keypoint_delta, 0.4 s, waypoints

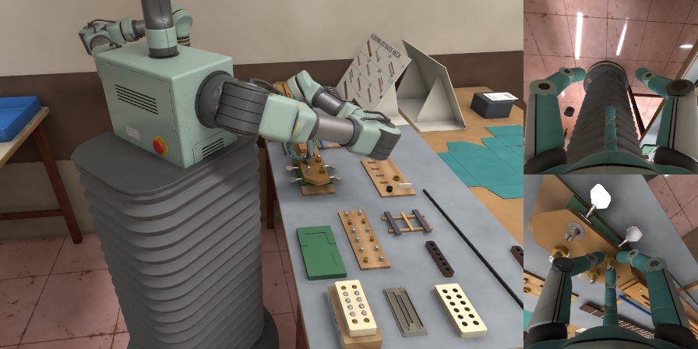R 123 651 1096, 6 100 1, -31 1 95, 23, tips 0 -20 146, 17 9 146, -16 9 146. L -283 521 1397, 1 100 0, 76 0 64, 80, tips 0 48 147, 42 -24 146, -41 -24 146. Base. Camera 709, -1 55 84, 100 2 0

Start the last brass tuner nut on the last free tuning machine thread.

R537464493514500505480502496t500499500i501502501m498501500 L500500500497499496504499502t500500500i500500500m500500500 B499500500
